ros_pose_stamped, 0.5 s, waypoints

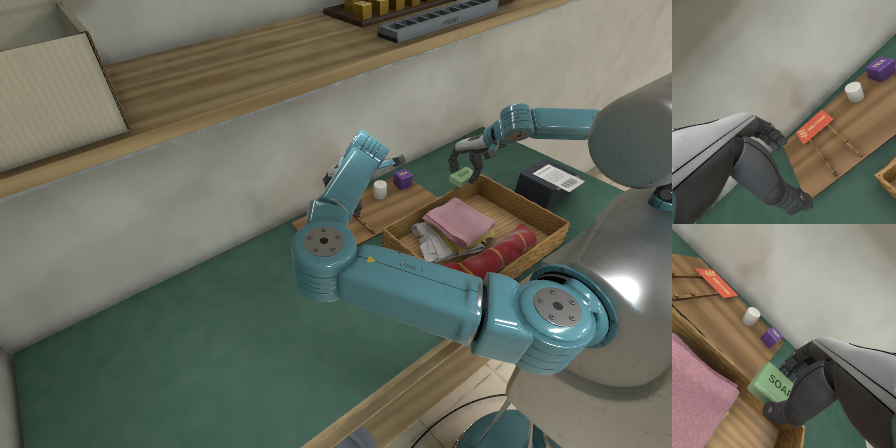R 573 -172 120, 1 0 -100, 100 6 1, 40, tips 15 18 124, 21 73 126, 4 73 125. L 615 193 173, 0 0 -100, -100 -1 0, 77, tips 15 -1 125, 21 -93 126, 4 -93 125. Base. Camera -44 610 794, 65 -38 -66, -55 -84 -6
right_pose: {position: {x: 0.5733, y: -0.1722, z: 0.1203}, orientation: {x: 0.686, y: 0.728, z: 0.004, w: 0.001}}
right_gripper: {position: 0.0399}
right_thumb: {thumb_x: 0.0152, thumb_y: 0.0180, thumb_z: 0.1243}
right_index: {index_x: 0.0214, index_y: 0.0727, index_z: 0.1255}
right_middle: {middle_x: 0.0039, middle_y: 0.0732, middle_z: 0.1251}
left_pose: {position: {x: 0.6153, y: 0.1934, z: 0.1730}, orientation: {x: 0.712, y: -0.702, z: 0.001, w: 0.000}}
left_gripper: {position: 0.0770}
left_thumb: {thumb_x: 0.0149, thumb_y: -0.0008, thumb_z: 0.1246}
left_index: {index_x: 0.0214, index_y: -0.0927, index_z: 0.1258}
left_middle: {middle_x: 0.0040, middle_y: -0.0928, middle_z: 0.1252}
base: {forward: 0.0000, left: 0.0000, turn_left: 0.000}

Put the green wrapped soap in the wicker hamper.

right_pose: {position: {x: 0.4687, y: -0.2094, z: 0.1061}, orientation: {x: 0.692, y: 0.722, z: 0.001, w: 0.001}}
right_gripper: {position: 0.0254}
right_thumb: {thumb_x: 0.0163, thumb_y: 0.0342, thumb_z: 0.1212}
right_index: {index_x: 0.0209, index_y: 0.0613, index_z: 0.1233}
right_middle: {middle_x: 0.0040, middle_y: 0.0678, middle_z: 0.1238}
left_pose: {position: {x: 0.6152, y: 0.1935, z: 0.1731}, orientation: {x: 0.712, y: -0.702, z: 0.001, w: 0.000}}
left_gripper: {position: 0.0772}
left_thumb: {thumb_x: 0.0150, thumb_y: -0.0013, thumb_z: 0.1246}
left_index: {index_x: 0.0213, index_y: -0.0921, index_z: 0.1258}
left_middle: {middle_x: 0.0040, middle_y: -0.0930, middle_z: 0.1252}
